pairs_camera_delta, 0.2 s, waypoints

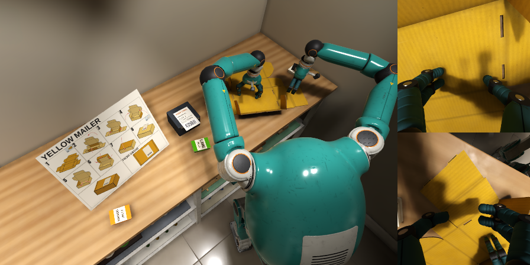R 472 -227 1215, -7 55 83, -46 72 -52, 47, tips 0 -33 129, 12 32 131, -12 32 131. L 258 -200 1255, 1 53 85, -99 -10 8, 72, tips 0 45 145, 12 -44 147, -12 -44 147. Base. Camera 976, 0 -53 -85

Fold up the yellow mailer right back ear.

R: position x=+18 y=-9 z=+16 rotation rx=-2.0 ry=+7.6 rz=+15.9 grip=+1 thumb thumb_x=+0 thumb_y=+0 thumb_z=+1 index index_x=+0 index_y=+0 index_z=+0 middle middle_x=+0 middle_y=+0 middle_z=+0 | L: position x=-1 y=+9 z=+16 rotation rx=-0.3 ry=-0.2 rz=+0.1 grip=+5 thumb thumb_x=+0 thumb_y=+1 thumb_z=+1 index index_x=+0 index_y=-3 index_z=+1 middle middle_x=+0 middle_y=-4 middle_z=+1 | base forward=+0 left=+0 turn_left=+0.0
